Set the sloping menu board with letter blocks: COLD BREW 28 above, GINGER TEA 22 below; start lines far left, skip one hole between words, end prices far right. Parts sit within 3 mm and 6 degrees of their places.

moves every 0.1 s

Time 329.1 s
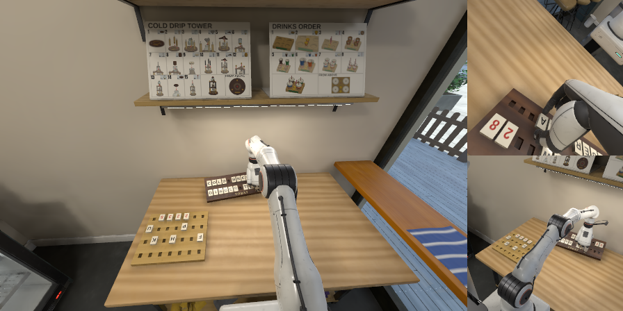C534 R535685437491592539523540411026t521533677i521599678m510563594r486558582l469558575e533584340

R500497498m499499510r500499505l501498507
R501492496t501500500m499500507r500500503l501499506
R499485491500498500500m500500503r500500503l501498504
R495477486500494498500m500501502r500500503l501500502
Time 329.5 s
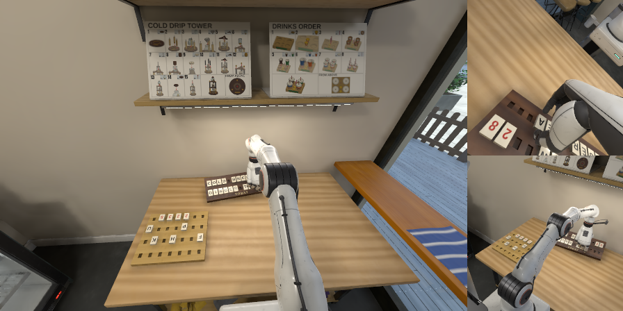C534 R534681435491592539524540411026t521533677i521601678m509561604r486557588l469556583e533581338

R484475481499486493500r500500503l501500502
R469479477498475488500r500500503
R457485475498467485500r500500503
R452489475497464484500m500500501
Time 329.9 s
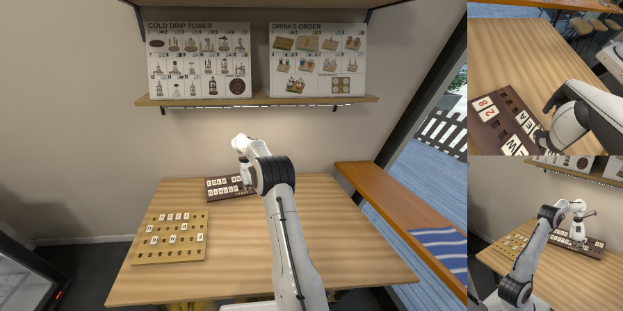C534 R523673426491593535558533426027t521533677i521601678m509562605r486557592l470556585e524568329

R450492476497462484500
R449495476497461485500r500500501
R449496476496460486500
R449497476496460486500
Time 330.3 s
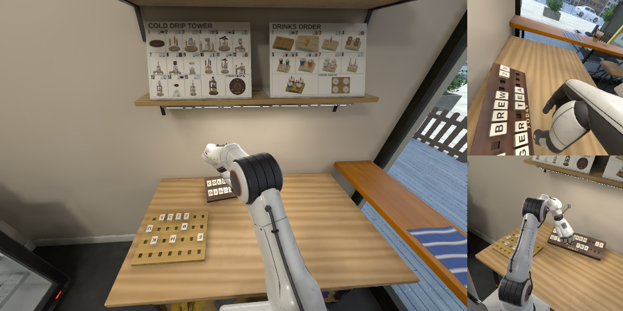C534 R504670417494596528592516465026t521533677i521601678m509561605r486557593l470556585e511560318

R449498476497459488500
R450499477497460490500
R451500478496460491500
R451501478496460491500
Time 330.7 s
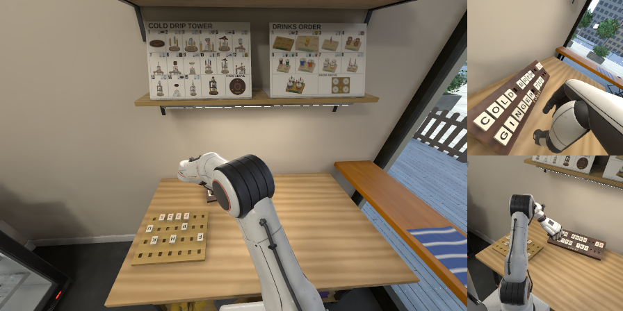C534 R481670407497598519596498526026t521533677i521601678m509561605r486557594l470556585e504555307

R451502478496460493500
R450503478496459494500
R451504478496458495500
R451506478495458497500
